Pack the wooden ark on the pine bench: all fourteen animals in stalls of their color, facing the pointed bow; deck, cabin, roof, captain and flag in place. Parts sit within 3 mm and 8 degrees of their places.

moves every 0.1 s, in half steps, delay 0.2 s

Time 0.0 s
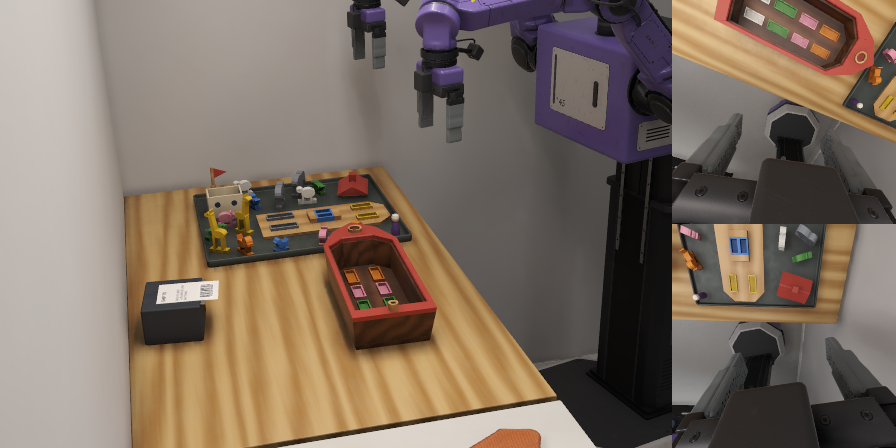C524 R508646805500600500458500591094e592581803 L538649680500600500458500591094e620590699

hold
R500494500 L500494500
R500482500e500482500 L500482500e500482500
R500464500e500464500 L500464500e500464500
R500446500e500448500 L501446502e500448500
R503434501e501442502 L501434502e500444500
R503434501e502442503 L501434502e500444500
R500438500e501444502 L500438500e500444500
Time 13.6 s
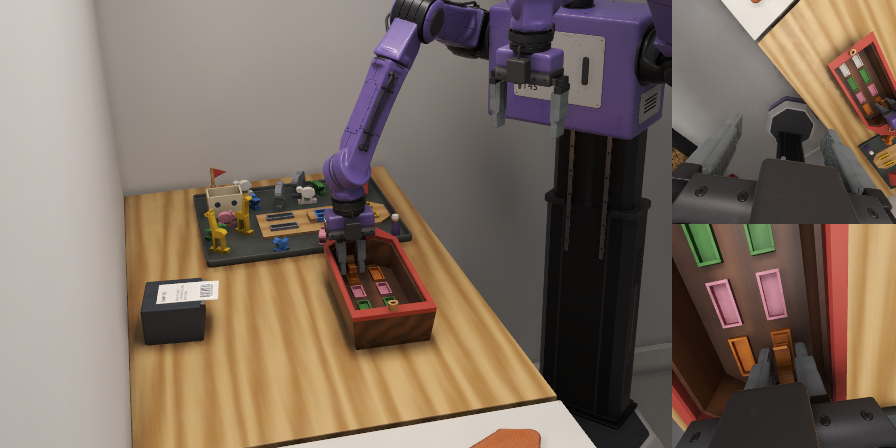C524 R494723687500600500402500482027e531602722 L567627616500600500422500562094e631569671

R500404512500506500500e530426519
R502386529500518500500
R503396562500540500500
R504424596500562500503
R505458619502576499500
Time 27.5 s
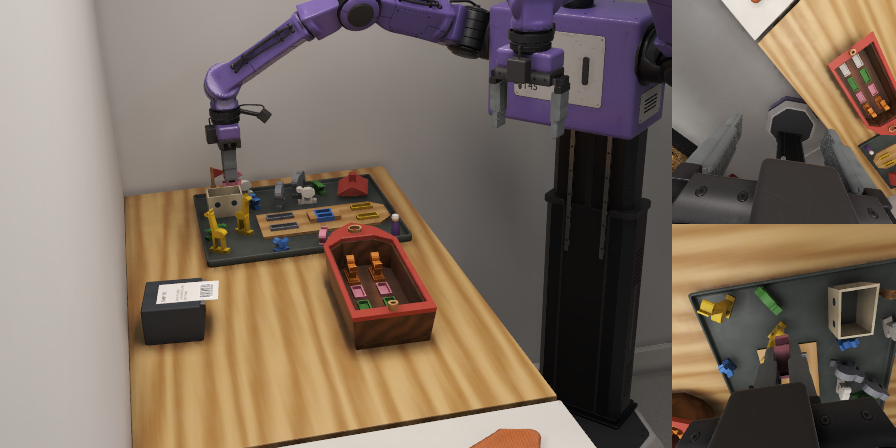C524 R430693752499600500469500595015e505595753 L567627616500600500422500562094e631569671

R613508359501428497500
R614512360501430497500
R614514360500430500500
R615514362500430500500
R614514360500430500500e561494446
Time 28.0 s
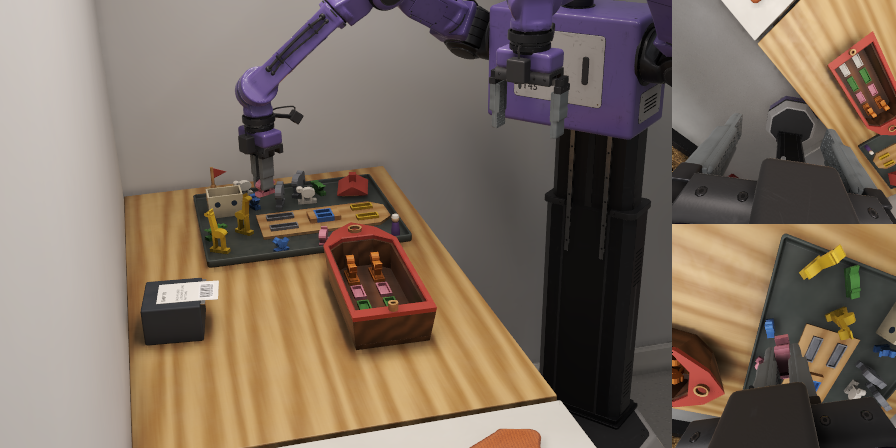C524 R453692724500600500428500569015e519587741 L567627616500600500422500562094e631569671

R612512361499430498500e559502447
R612514361499430498500
R612514361499430498500
R612520361500430500500
R608528366500434500500
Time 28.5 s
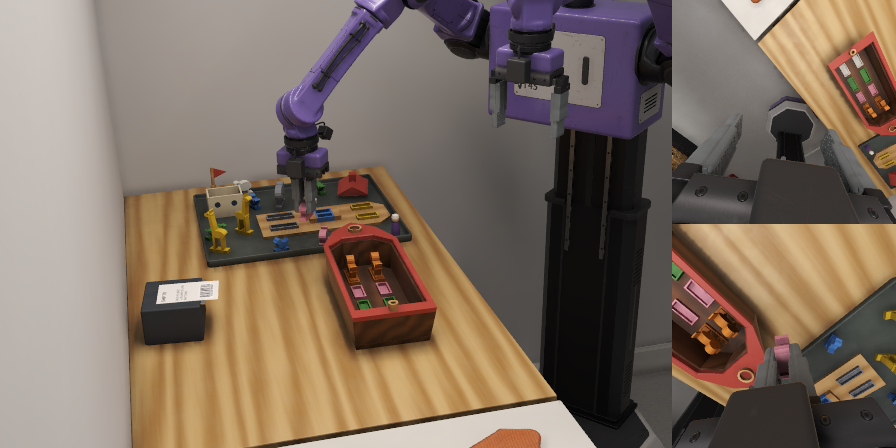C524 R474695699500600500405500531015e529587732 L567627616500600500422500562094e631569671

R595546386499444498500
R572560411499456498500e508554467
R545550447499472498500e497542480
R519530474
hold
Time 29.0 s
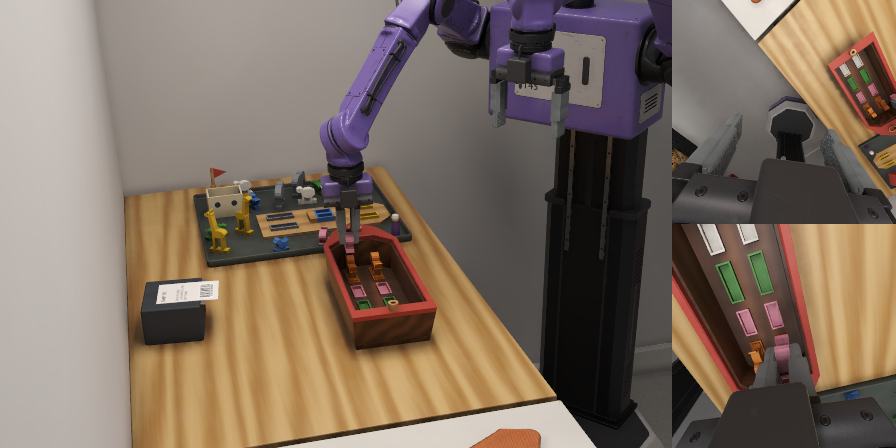C524 R495702674500600501401500487015e537594723 L568627616500600500422500562094e631569671

R500502500498500501500
hold
hold
hold
R498524501
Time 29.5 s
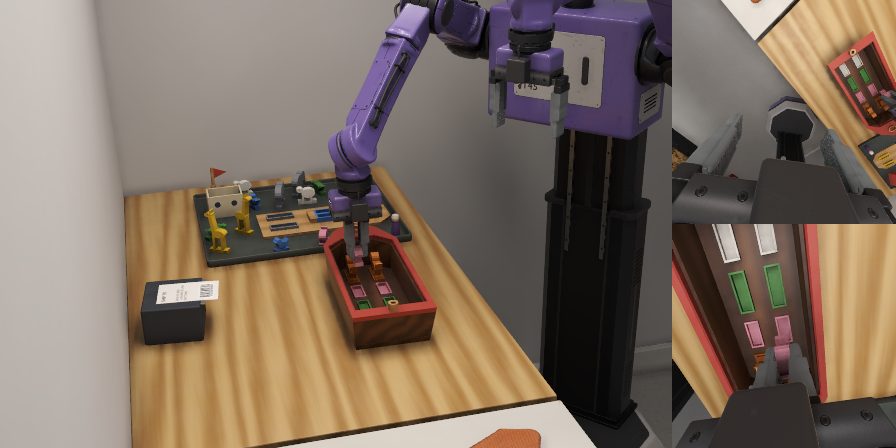C524 R497706670500600500402500481015e536597722 L567627616500600500422500562094e631569671

R498546501
R498566501
R499570498
R500562500
R500550500
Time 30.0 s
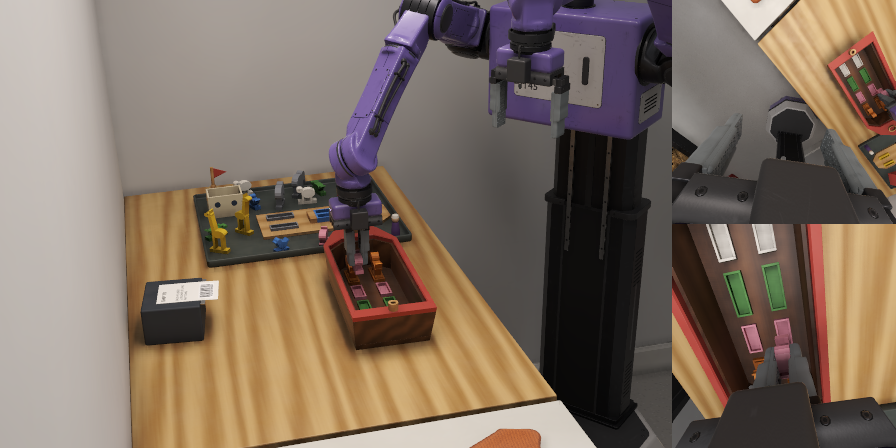C524 R497713670500600500402500481015e534603720 L567627616500600500422500562094e631569671

R500534500
R500522500
R500516500
R500514500
hold
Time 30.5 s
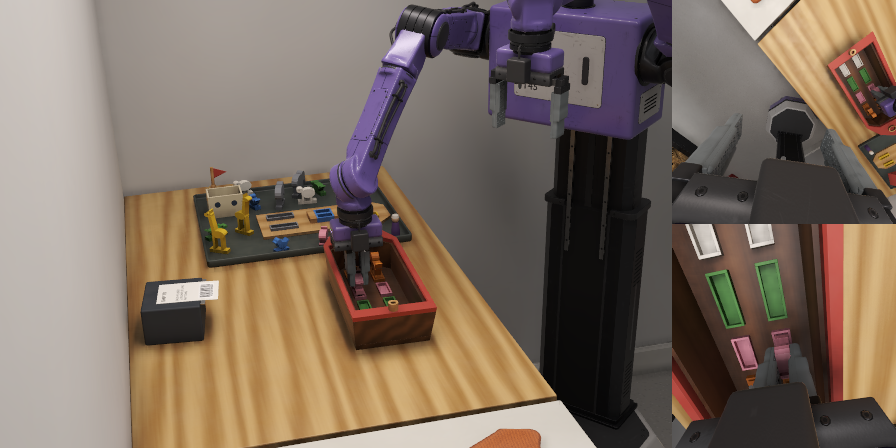C524 R497722670500600500402500481015e533609719 L567627616500600500422500562094e631569671

hold
hold
hold
R500500500500500500512
hold
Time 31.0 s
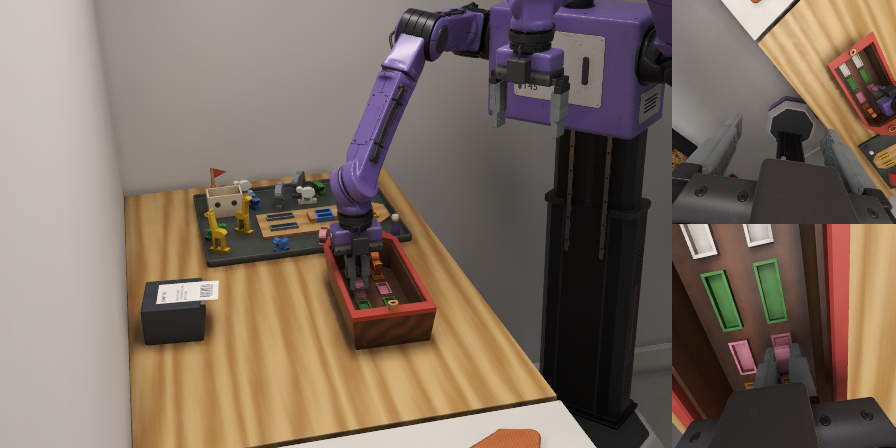C524 R497723670500600500402500481015e533610719 L567627616500600500422500562094e631569671

hold
hold
R500482500
R500452500
R499414510500502500500
R493384527500504500500
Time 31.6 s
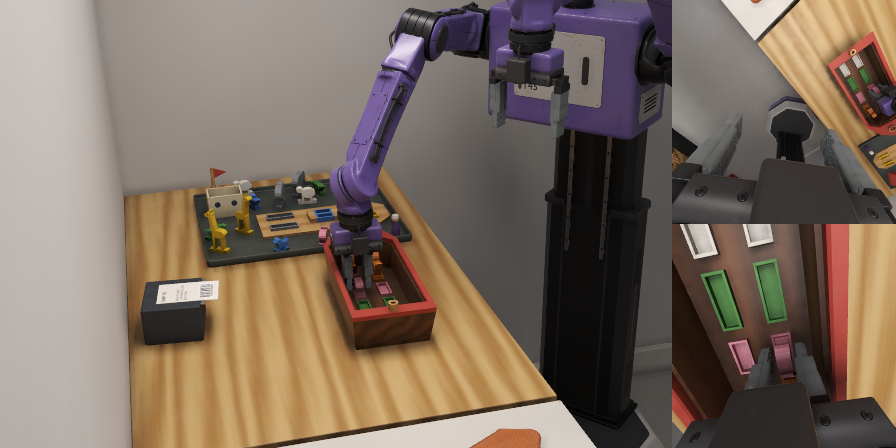C524 R497721670500600500402500481027e533608719 L567627616500600500422500562094e631569671

R485384563500510500503
R471410607502516499500
R462444645502520499500e491408562
R454470666502524499500
R451486673502524499500
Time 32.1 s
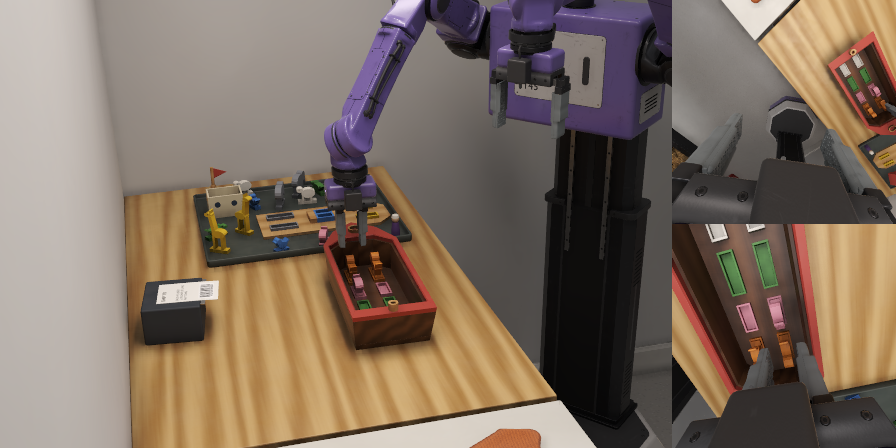C524 R493701684499600500401499489030e534588728 L568627616500600500422500562094e631569671

R452494675502526499500
R454516671502524499500
R458544662502524499500
R464574641502520499500
R471594614500516500500
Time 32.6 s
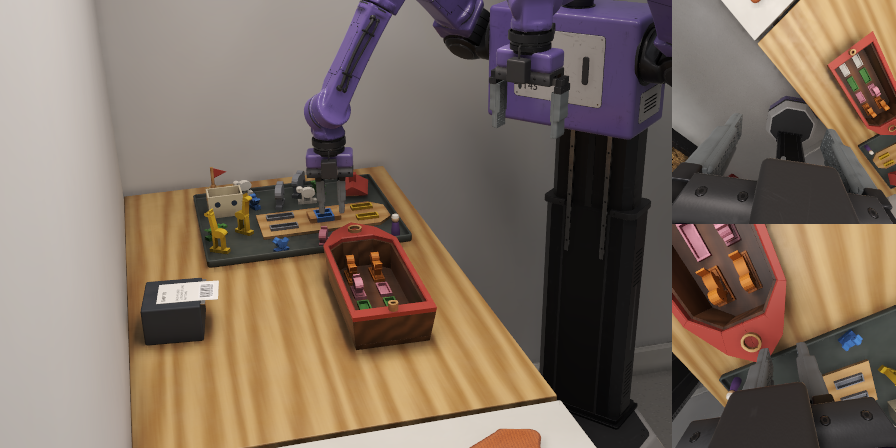C524 R483702718500600500400500506030e525579743 L568627616500600500422500562094e631569671

R481584580501512502500
R489556544
hold
hold
R500498500500500500500
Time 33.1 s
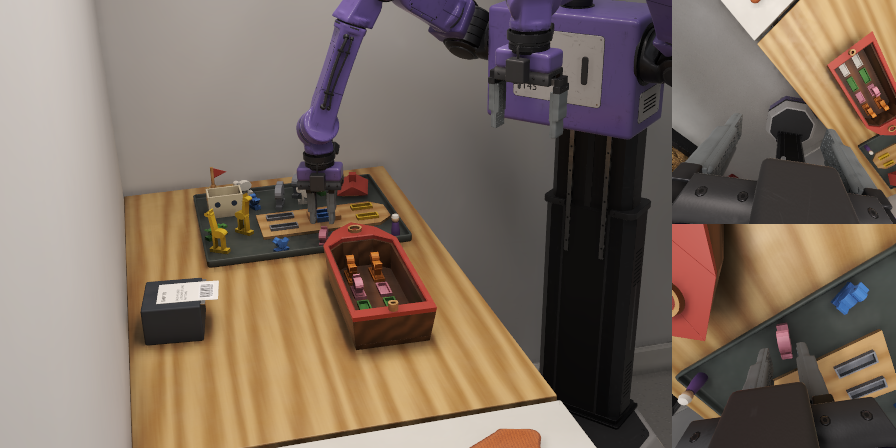C524 R479716734500600500401500514030e514586748 L567627616500600500422500562094e631569671

hold
hold
R500520500
R499538498500498500500
R502548499
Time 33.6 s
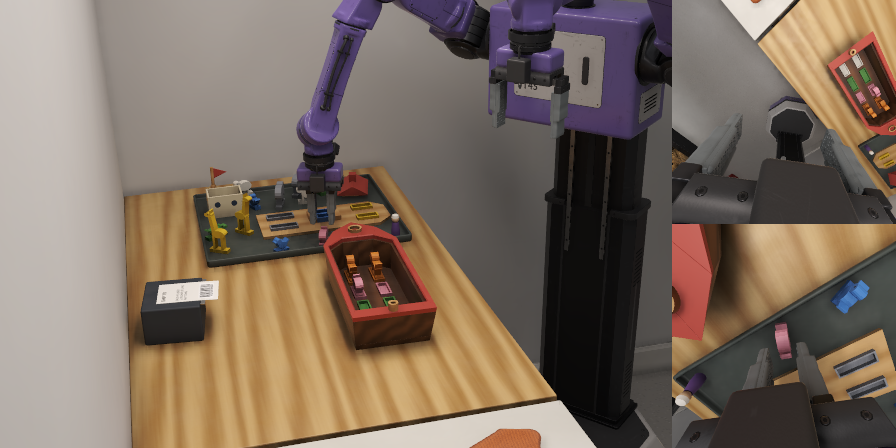C524 R478716734500600500401500514030e514586748 L567627616500600500422500562094e631569671

R500542500
R500530500
R500518500
hold
hold
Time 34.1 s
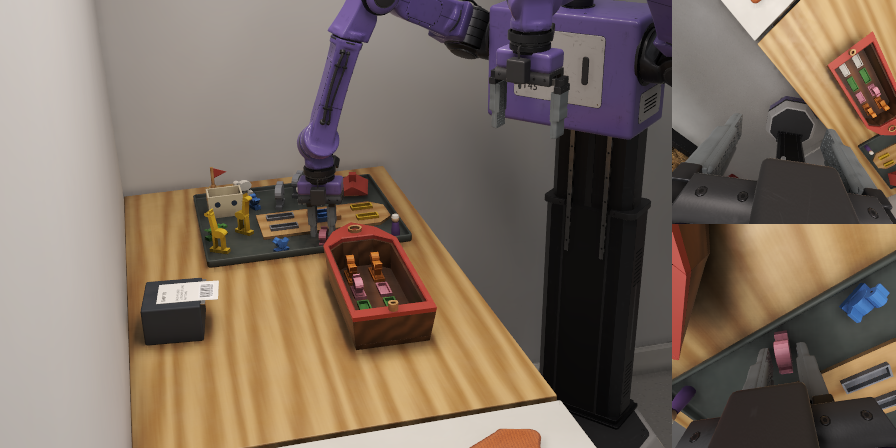C524 R478724734500600500401500513030e511592747 L567627616500600500422500562094e631569671

hold
R500500500500500500470
hold
hold
hold
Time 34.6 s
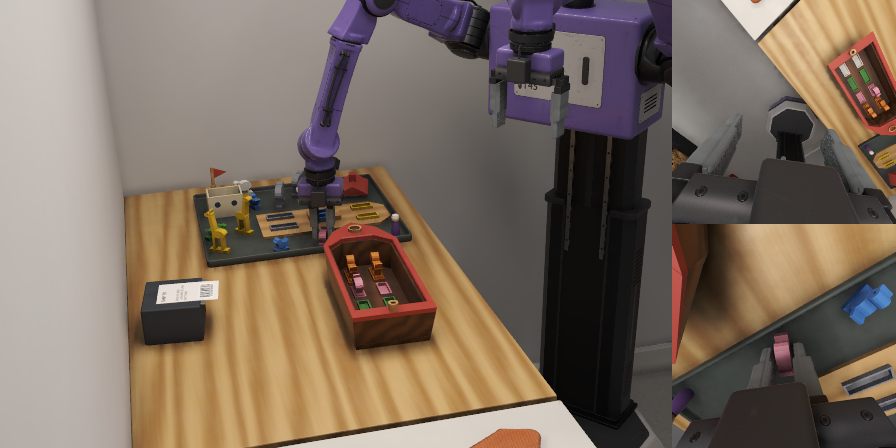C524 R478725734500600500401500513015e510593747 L567627616500600500422500562094e631569671

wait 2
R502470499
R503436493e533450501
R514396473500496500500
R527374448500492500500
R541370421502488499500
R552384400502486499500
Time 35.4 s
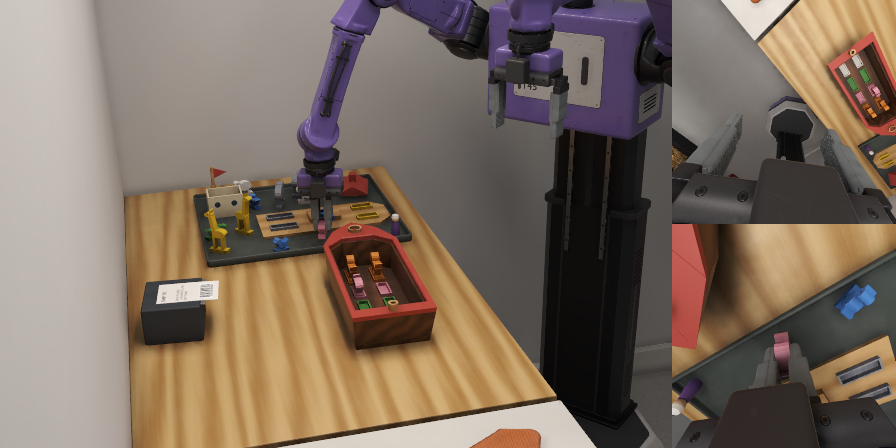C524 R479714732500600499401500512015e518583747 L567627616500600500422500562094e631569671

R562420378502482499500
R569460360500478500500
R576490348499476498500e562518432
R578506344499476498500
R581520345499476498500
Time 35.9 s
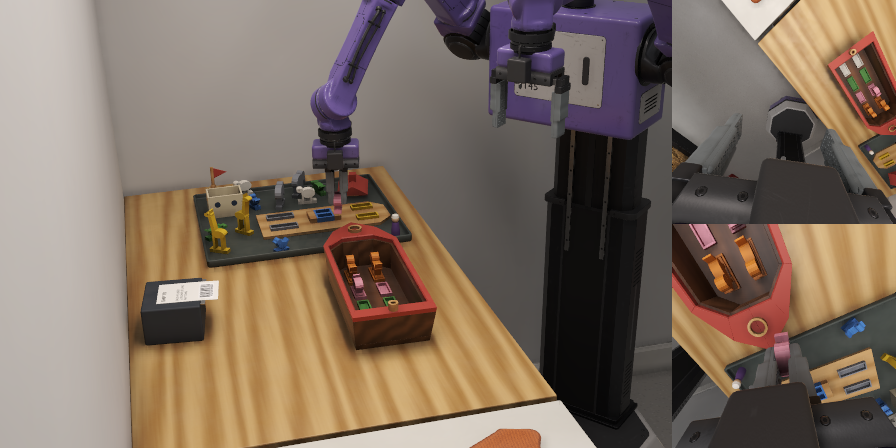C524 R491696709499600500400499501015e535576738 L567627616500600500422500562094e631569671

R579532349499478498500e527558437
R570548366499480498500e505566447
R555554391498484501500e493566458
R534544430498490501500
hold
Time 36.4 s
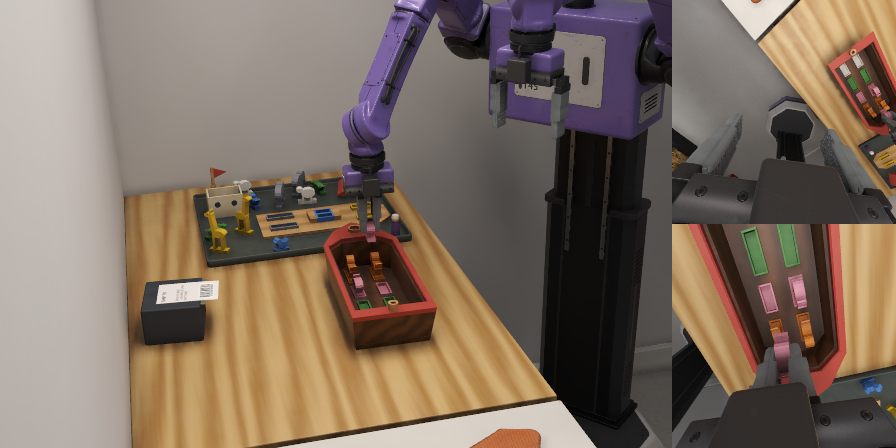C524 R507701680500600501401501485015e540587725 L568627616500600500422500562094e631569671

hold
R502500499
hold
hold
R498524501
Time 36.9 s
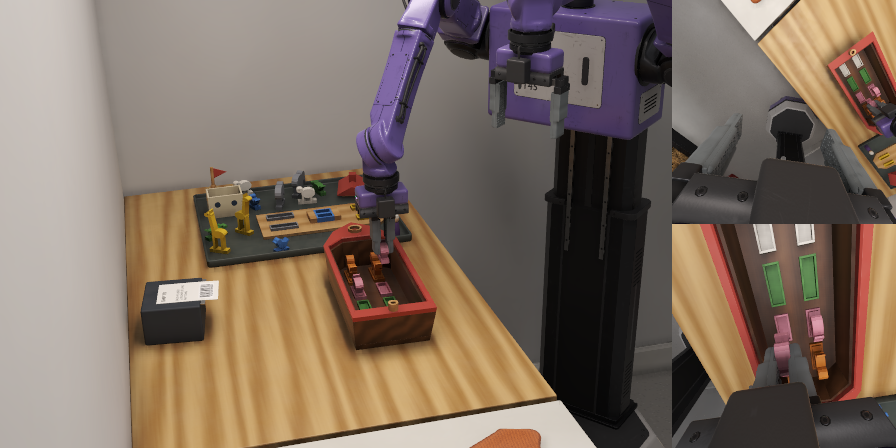C524 R510706673500600500402500482015e540591724 L567627616500600500422500562094e631569671

R498546501500498500500
R498568501
R499570498
R500562500
R500548500
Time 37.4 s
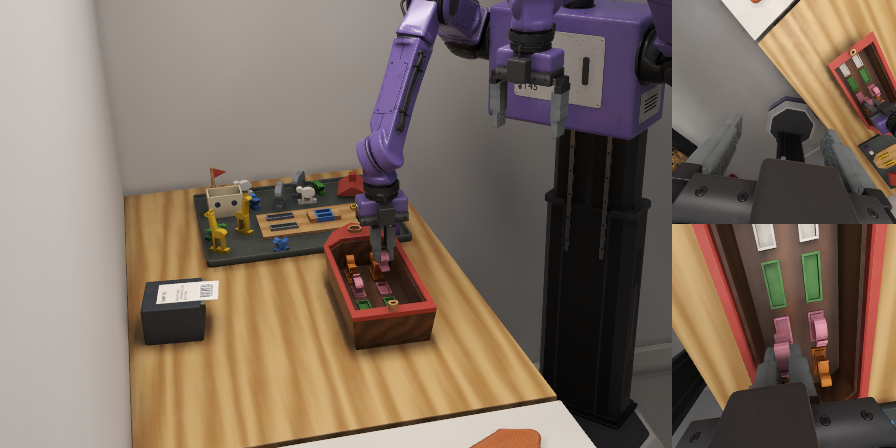C524 R510713673500600501402500481015e538597721 L567627616500600500422500562094e631569671

R501532502
R500522500
R500518500
R500516500
hold
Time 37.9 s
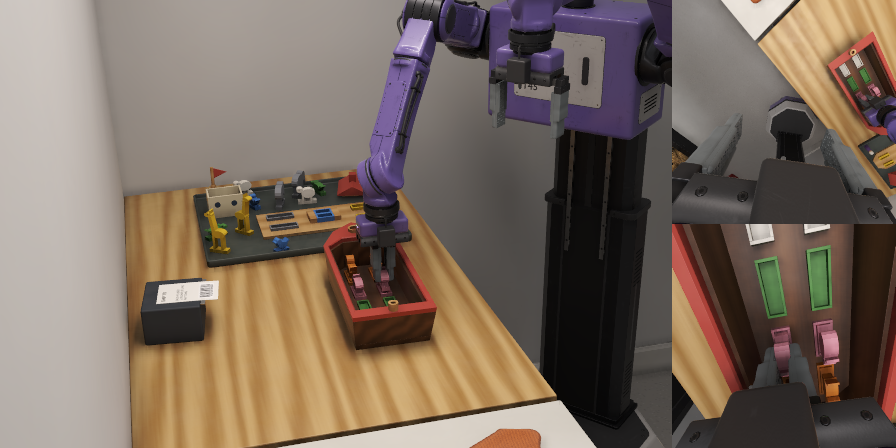C524 R510721673500600500402500481015e537602720 L567627616500600500422500562094e631569671

hold
hold
R500502500500500500512
hold
hold
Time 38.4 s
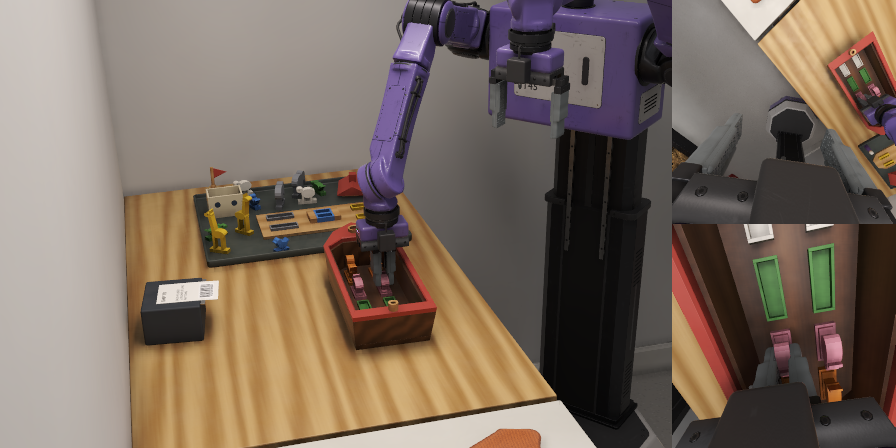C524 R510723673500600500402500481015e536603719 L567627616500600500422500562094e631569671

hold
R500494500
R501470502
R500442500
R500416500500500500503
R501406502
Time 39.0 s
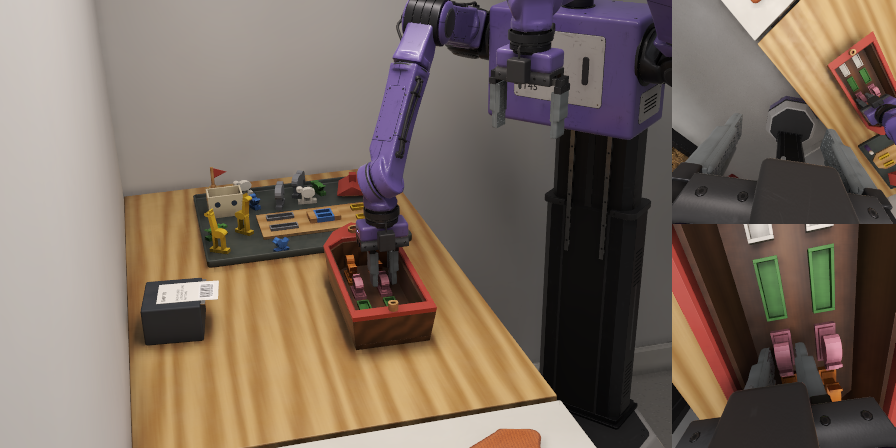C524 R510721673500600500402500481027e537601720 L567627616500600500422500562094e631569671

R501428502
R501458502
hold
hold
hold
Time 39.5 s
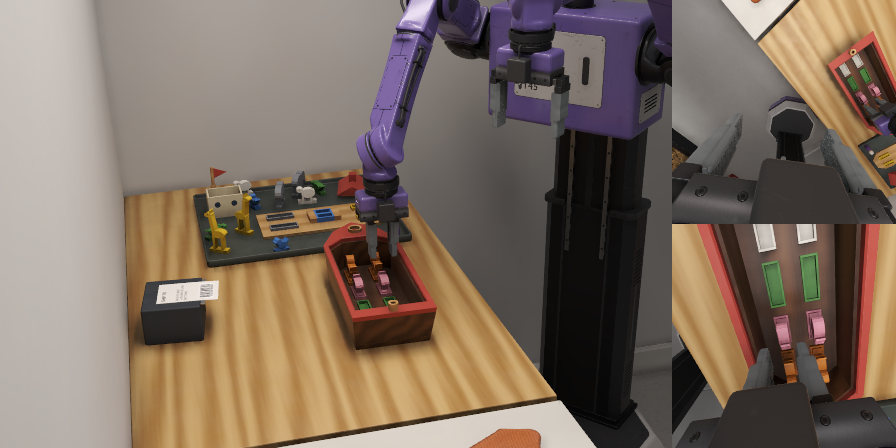C524 R510707673500600500402500481030e539592723 L568627616500600500422500562094e631569671

hold
hold
hold
B502500505
B509500519
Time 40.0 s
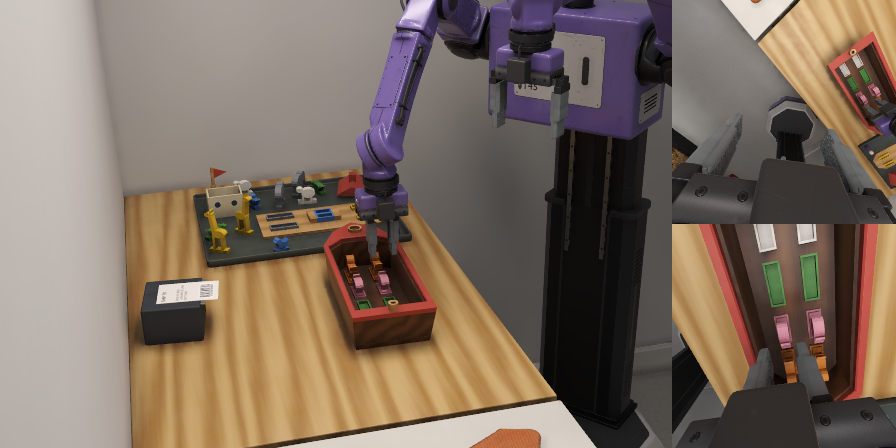C524 R510707673500600500402500481030e539591724 L567627616500600500422500562094e631569671

R501500497 B517501536
R502502492500500500500 L504504491 B522501545
R503504489 B522500540
B517500529
R499498505 L497496507 B509500513
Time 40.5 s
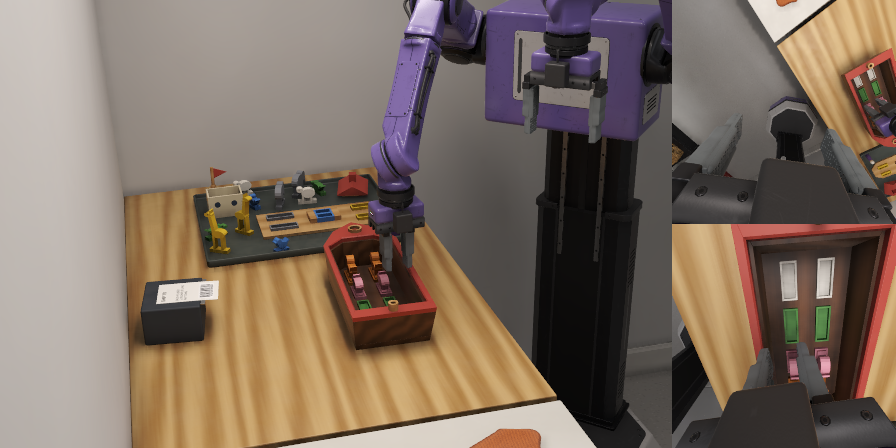C524 R518707651500600500405500468030e540592706 L583628602500600500414500551094e639569666

L495492515
hold
hold
hold
R501502495
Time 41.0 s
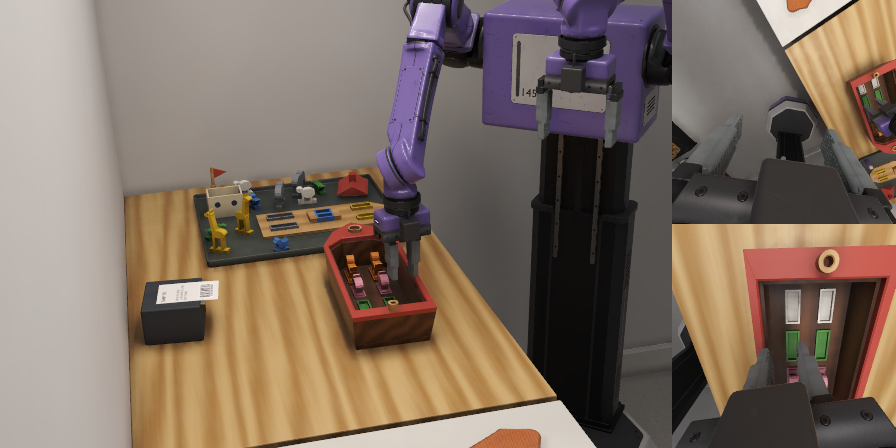C524 R518707649500600499406500466030e539591702 L584627602500600500413500550094e639569664

hold
hold
hold
hold
hold
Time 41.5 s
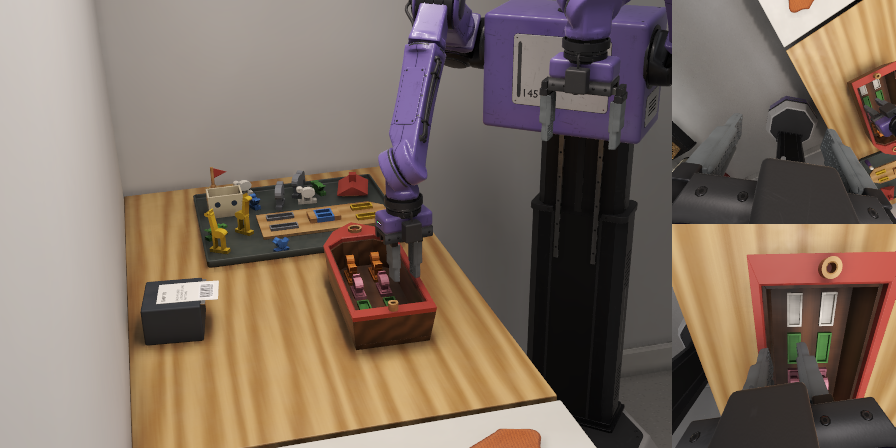C524 R519707648500600500406500466030e540591702 L585627601500600500413500549094e639569664

hold
R482496525500506500500
R461492554500514500500
R432486593500524500500
R415482618500530500500
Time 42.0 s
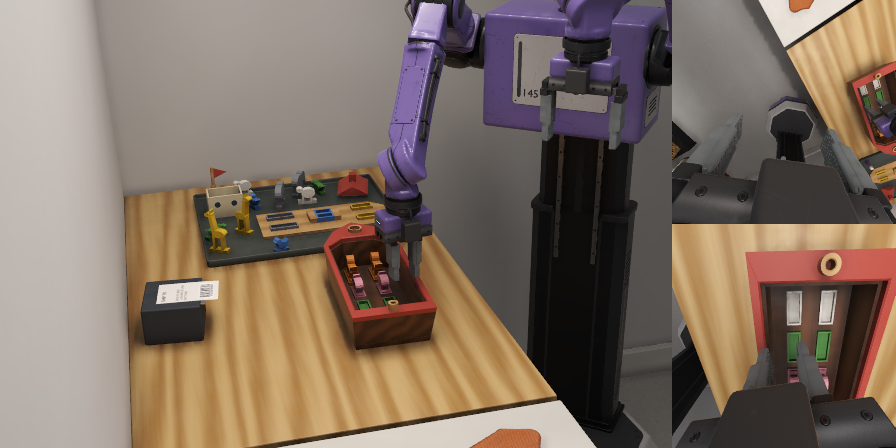C524 R517707651500600500405500468030e538590703 L585627600500600500413500549094e639569664

R404480634500534500500
R401480640500536500500
R400482643500536500500
R401484645502536499500
R403490648502536499500
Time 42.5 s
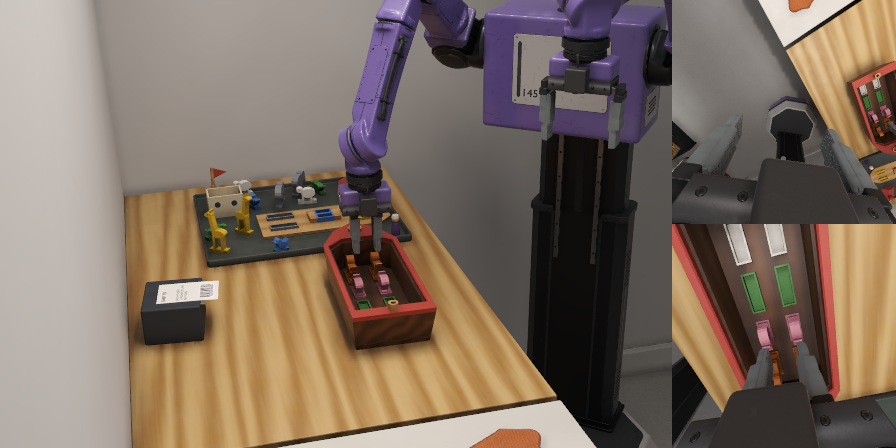C524 R498703676500600499400500491030e527579716 L585627601500600500413500549094e639569664

R406496649502538499500e446482568
R407500651503538501500
R407500651501538502500
R410500651501536502500
R413502654501536502500
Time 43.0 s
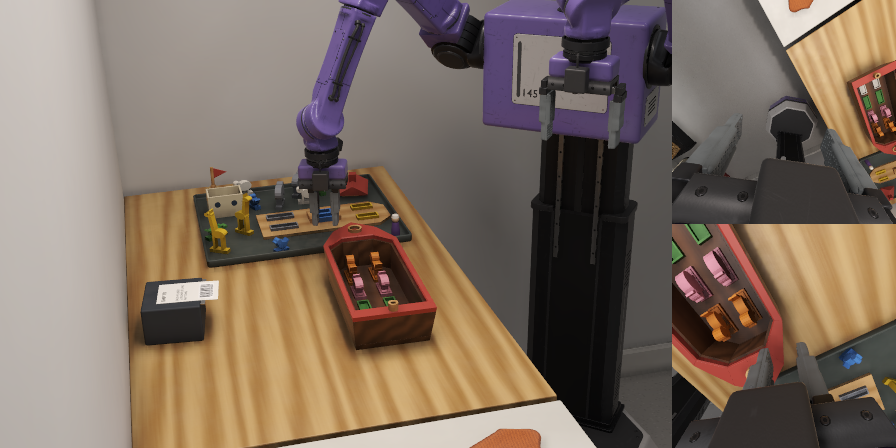C524 R478702706500600499401500517030e515575730 L585627601500600500413500549094e639569664

R414502655502536499500
R415502657502538499500
R418502658503538501500
R421502658501538502500
R424502659501536502500
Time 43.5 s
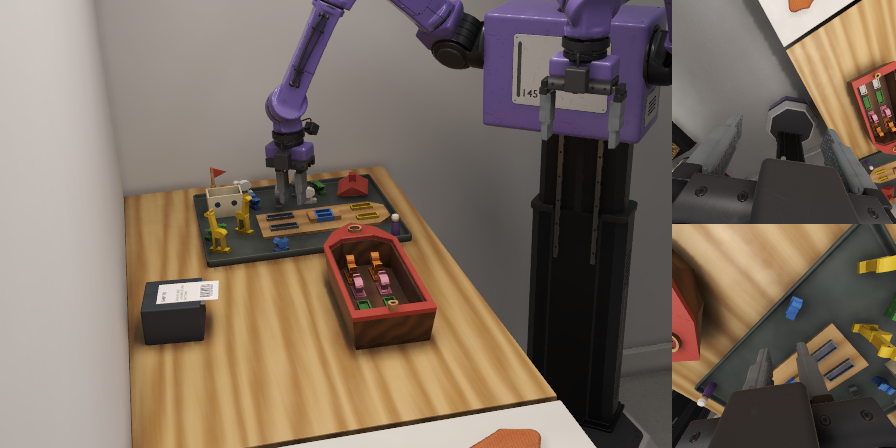C524 R460702737501600499409501542030e504577748 L585627601500600500413500549094e639569664

R425502661501536502500
R426502662503536501500
R427504661503538501500
R430510662503538501500
R432516661501536502500
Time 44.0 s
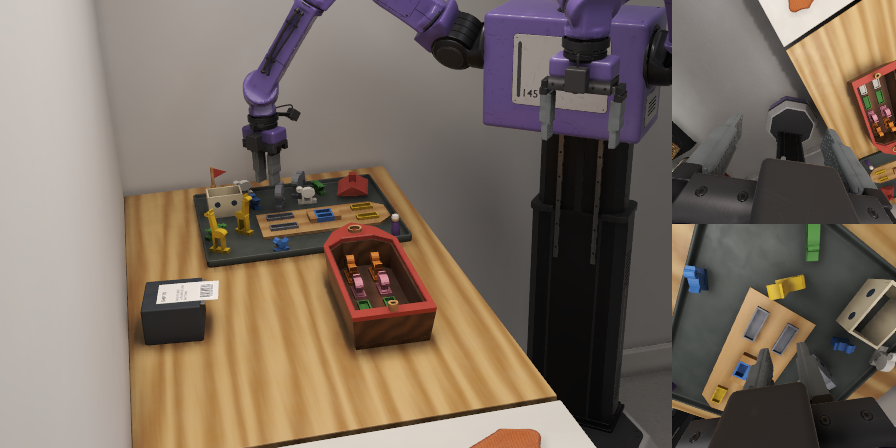C524 R444703770500600500423501564030e497583765 L585627601500600500413500549094e639569664

R432524661501536502500
R434534657501534502500
R442552636501530502500
R455564607501524502500
R472552566501516502500
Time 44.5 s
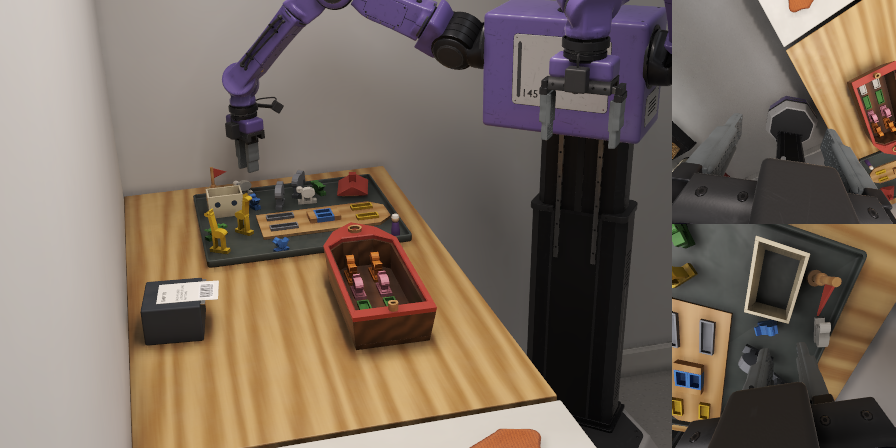C524 R430708802501600500441501581030e490599780 L585627601500600500413500549094e639569664

R487530532
hold
hold
hold
hold
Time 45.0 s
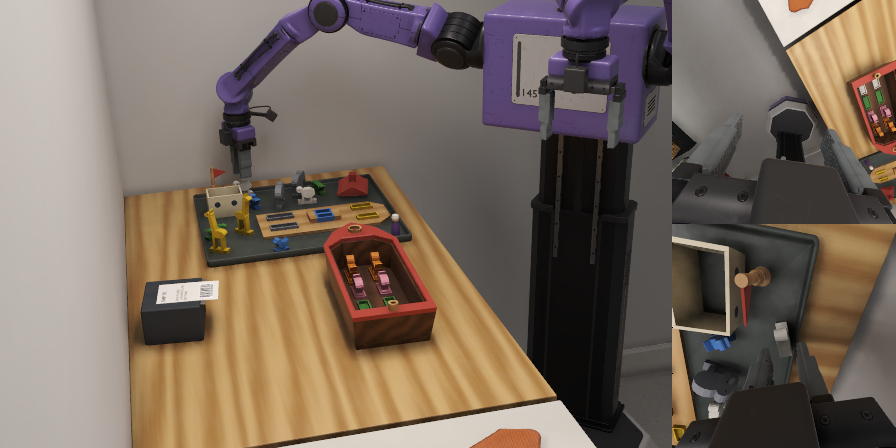C524 R427715810500600500447500585030e489609786 L585627601500600500413500549094e639569664

R497520499
R497540499
R497550499
R497544499
R498530501
